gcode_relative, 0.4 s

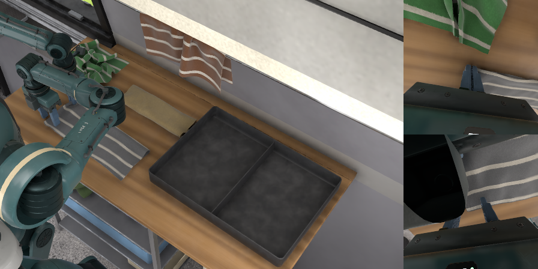R 345 149 21, 1 -6 -100, -1 -100 6, 44. L 444 152 17, -4 -5 -100, 0 -100 5, 2. Base. Camera -254 -878 1290, 50 38 -78, 60 -80 0

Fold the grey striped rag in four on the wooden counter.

T1 G91 G1 X-0.4 Y-0.2 Z-4.1
T2 G91 G1 X0.0 Y0.0 Z0.0 A0.0 B0.0 C0.0 S1.2
